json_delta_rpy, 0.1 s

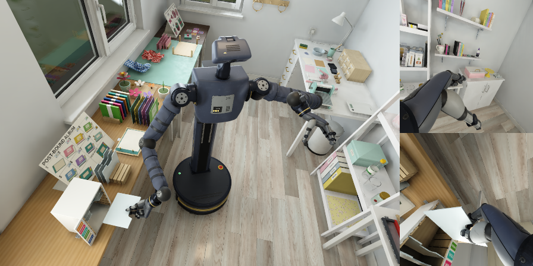R 468 -549 128, 4 -99 -10, 2 10 -99, 0, tips 15 40 125, 24 53 126, 7 53 126, -10 43 56, -22 42 51. L 493 330 550, 78 -23 -58, -41 -89 -20, 96, tips 15 12 123, 21 -106 124, 4 -106 125, -13 -107 122, -28 -104 102. Base. Camera 996 -380 1263, -65 20 -74, 21 97 8

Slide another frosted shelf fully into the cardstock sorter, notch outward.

{"right": {"position": {"x": 4.9, "y": -8.0, "z": 1.8}, "rotation": {"roll": -2.4, "pitch": 1.1, "yaw": -0.4}}}
